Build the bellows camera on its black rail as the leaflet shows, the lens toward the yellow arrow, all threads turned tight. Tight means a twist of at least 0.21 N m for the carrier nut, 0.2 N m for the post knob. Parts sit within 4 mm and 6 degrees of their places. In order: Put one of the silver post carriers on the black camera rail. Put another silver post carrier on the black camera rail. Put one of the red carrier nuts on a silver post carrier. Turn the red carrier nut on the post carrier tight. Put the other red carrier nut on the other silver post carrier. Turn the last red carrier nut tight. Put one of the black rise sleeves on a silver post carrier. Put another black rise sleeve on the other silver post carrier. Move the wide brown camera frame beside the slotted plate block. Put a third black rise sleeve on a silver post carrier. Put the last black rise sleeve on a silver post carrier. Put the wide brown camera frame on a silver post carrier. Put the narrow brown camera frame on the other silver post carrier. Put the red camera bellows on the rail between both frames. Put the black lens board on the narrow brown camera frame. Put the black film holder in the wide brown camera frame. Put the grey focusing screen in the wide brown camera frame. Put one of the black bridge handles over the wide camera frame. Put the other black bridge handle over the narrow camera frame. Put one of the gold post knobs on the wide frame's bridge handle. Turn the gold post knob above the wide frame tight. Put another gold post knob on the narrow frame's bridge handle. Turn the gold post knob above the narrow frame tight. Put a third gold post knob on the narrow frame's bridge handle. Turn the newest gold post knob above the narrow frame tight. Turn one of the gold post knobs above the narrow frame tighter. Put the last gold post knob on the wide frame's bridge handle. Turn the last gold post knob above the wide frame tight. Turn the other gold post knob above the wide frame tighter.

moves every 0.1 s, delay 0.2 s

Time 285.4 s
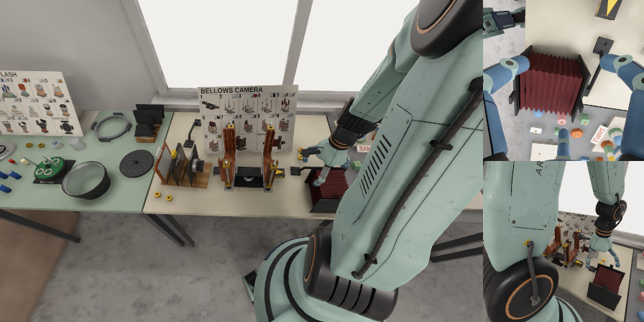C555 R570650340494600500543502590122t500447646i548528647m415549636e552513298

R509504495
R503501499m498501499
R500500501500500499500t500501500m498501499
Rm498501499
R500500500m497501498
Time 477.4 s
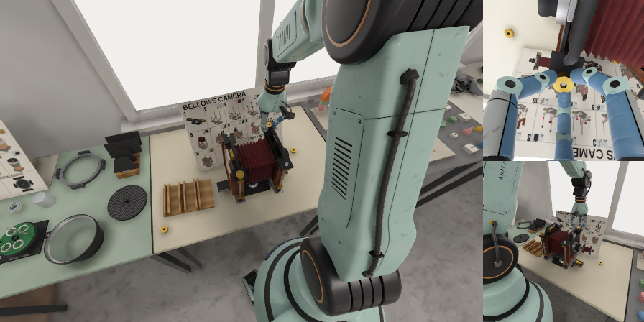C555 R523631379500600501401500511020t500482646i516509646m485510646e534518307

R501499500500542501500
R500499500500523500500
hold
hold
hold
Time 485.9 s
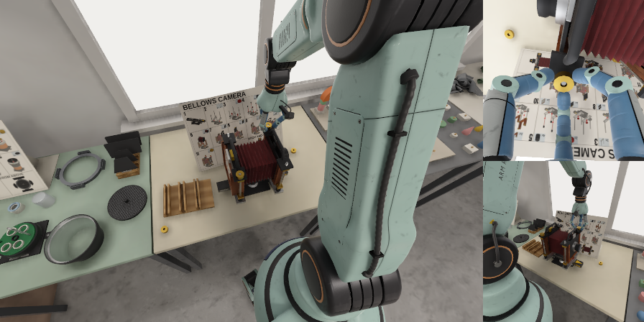C555 R523630379500600500400500494028t500478647i519511647m481512646e534518307

R500500500
R499500500500500500500m499500500
hold
Rt500504500i496498500m503498500
R501500500500498500500t500505500i495497500
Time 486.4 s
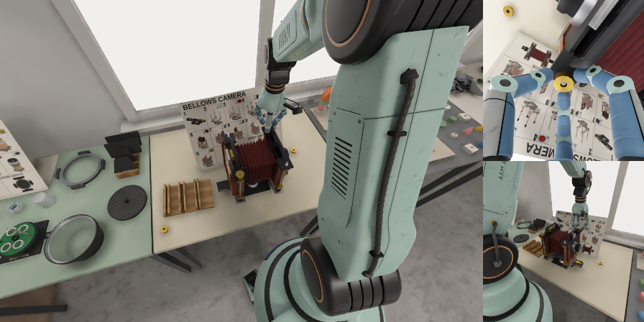C555 R523630379500600500405500467030t500477647i520512647m480512646e534518307

R501501500500495500500t500505500i495497500m504497500
R500501500500497500500t500501500i499499500m504497500
R499500500500503500500t500502499i497498498m501499499
R500500500500520500500t500507497i491495495m507496496
R500500500500539500500t500511495i486493493m511494494
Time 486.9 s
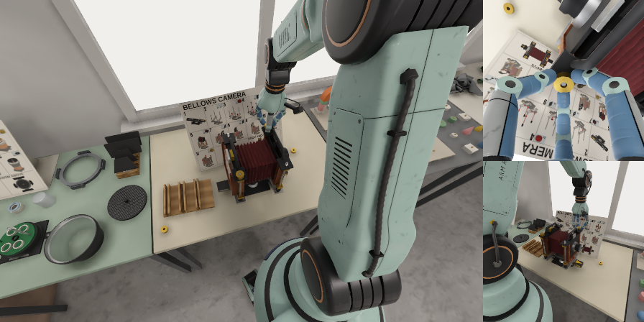C555 R524631379500600500407500464023t500481647i517510648m483510647e534518307

R500500500500548500500t500511495i486493493m512493494
R500500500500549501500t500511495i484493492m513492493
R500499501500550501500t500512495i483492492m514490492
R500499501500549501500t500512494i482492491m515490491
R500499501500533500500
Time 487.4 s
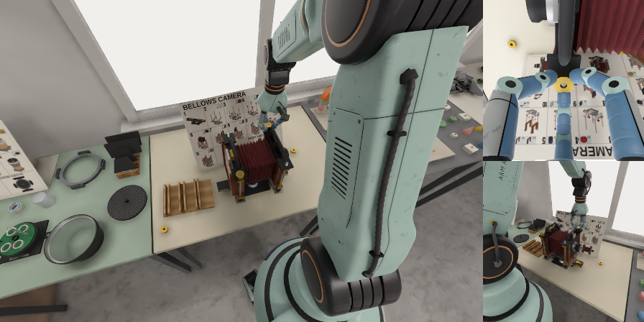C555 R524631379500600500405500530020t500483646i516508646m484510646e534518307

R500499501500514500500
hold
hold
R500499500500503500500t500510496i486495493m511492494
Rt500503499i495498498m504497498
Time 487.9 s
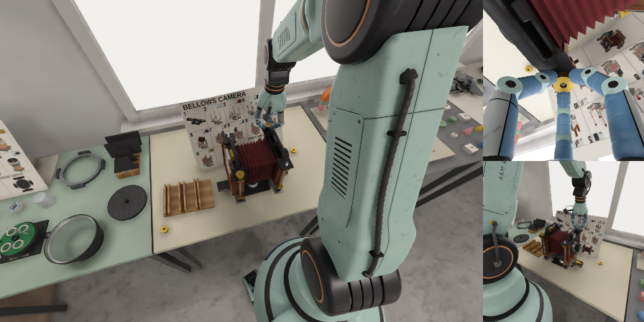C555 R523631379500600500430500572019t500483646i516508647m485509646e534518307

R500500501500483500500t500499500i501500500m499500500
R501500501500460500500t500497500i503501500m498502500
R501500500500450499500t500497500i503502500m497502500
R500500500501447499500m498502500
R499500500500447500500m499501500
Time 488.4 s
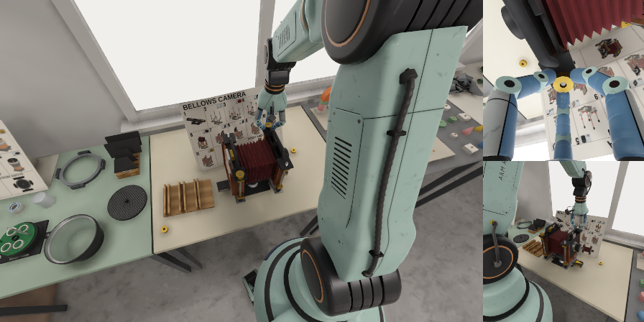C555 R523631379500600500414500552024t500480647i517509647m483510646e534518308

R500500500500451500500t500499500i502501500
R500500500500469499500i501501500
Rt500499500
Rm499500501
hold
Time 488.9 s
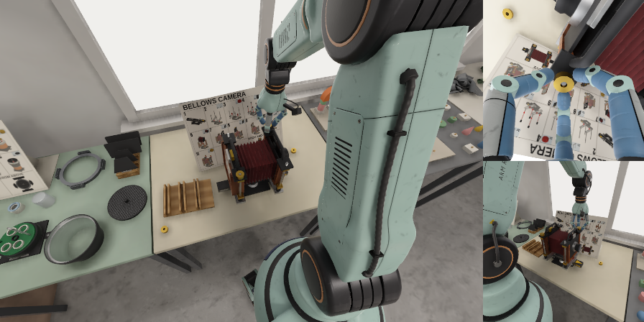C555 R523631379500600500405500469029t500478647i520511647m481512646e534518307

Rm499500500
hold
R500501500
hold
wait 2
R500500500500496500500t500505500i495498500m504498500
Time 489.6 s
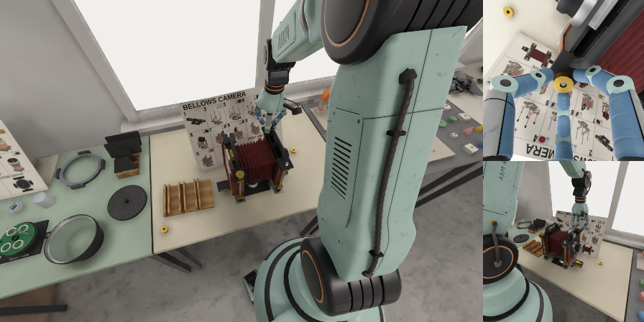C555 R523631379500600500405500468030t500477647i520511647m480512646e534518307

R500499500500494500500
R500499500500498500500t500506500i495497500m504498500
R500500500500506501500t500500499i495497499m504497500
R500500500500524501500t500504498i495497497m504498498
R500500500500541500500t500509496i489494494m509494495
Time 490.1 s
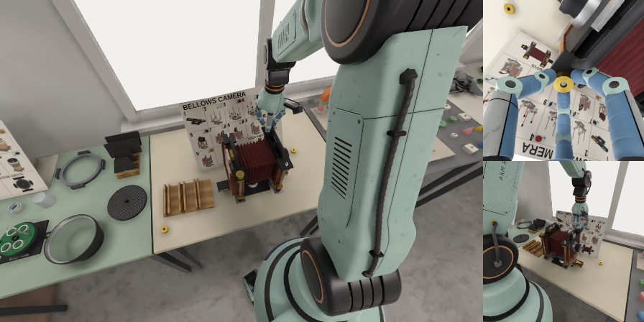C555 R523631379500600500406500465023t500481648i516509648m483510647e534518307

R500500500500548500500t500514494i484493491m514491492
R500500500500550501500t500514494i482493491m515489491
R500500501500550501500
R500499501500547500500i482494491
R500499501500529500500t500512494
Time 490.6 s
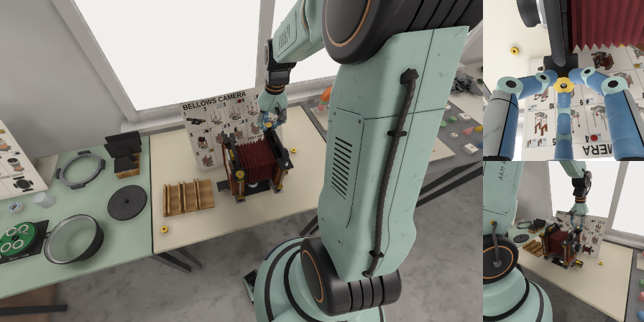C555 R523631379500600500414500551019t500483646i516507646m485510646e534518307

hold
R500499501500502500500
hold
Ri481495491m514488491
Rt500511495i484494492m513489492
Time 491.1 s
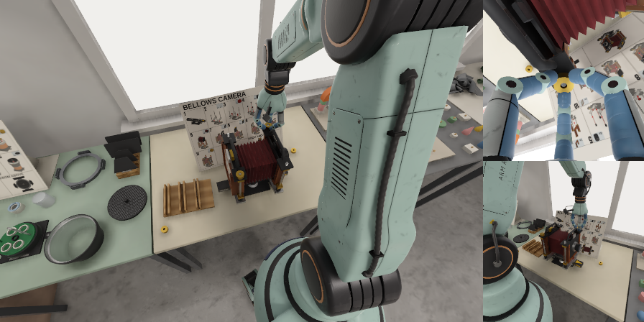C555 R523631379500600500431500572019t500483646i515507646m485510646e534518307

R500499501500502501500t500505498i492498497m506495497
R500500501500505501500t500499500i501500500m500501500
R501500501500490500500t500498500i502501500m498502500
R500500500500465499500t500496500i503502500m496502500
R500500500501451499500
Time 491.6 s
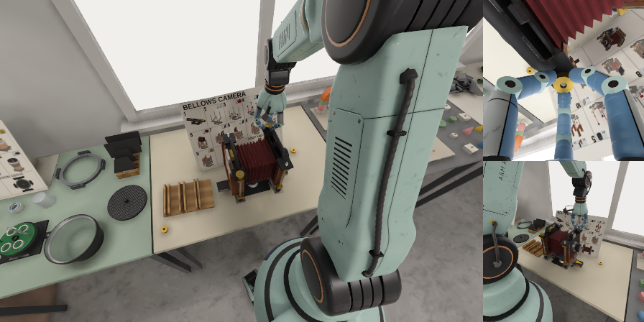C555 R523631379500600500428500570023t500481647i517508647m483511647e534518308

R500500500500448500500m499501500
R500500500500448500500i502502500
R500500500500448499500t500499500i501502500m500499500
R500500500500463499500
R500500500500484500500m499499500
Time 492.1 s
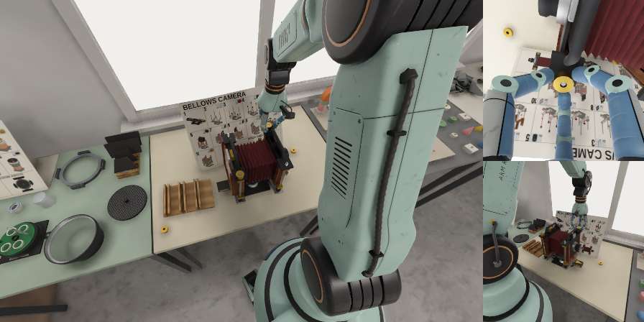C555 R523631379499600500400499491029t500478647i520510647m481512646e534518307

Ri500501500
hold
hold
R500500500500498500500t500505500i495497500m504498500
R500500500500495500500
R500500500500498500500t500505500i495497500m504498500
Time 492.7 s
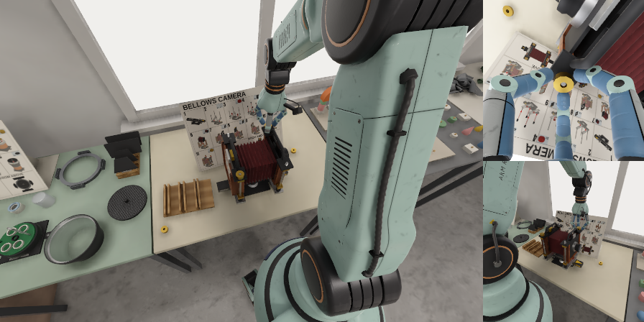C555 R523631379500600500406500467030t500477647i520511647m480511647e534518307

R500500500500506500500i499499500m501500500
R500500500500524500500t500505498i493496497m506496497
R500500500500541500500t500510495i487493492m513492493
R500500500500548500500t500513493i482491489m517490490
R500500500500550501500m515491492
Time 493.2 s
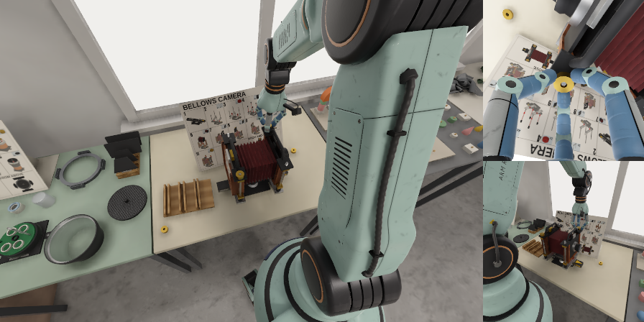C555 R524631379500600500402500479022t500482647i517509647m483510647e534518307

R499499500500550501500
R499499500500547500500
R500499500500529500500i483492491
R500499500500510501500
hold
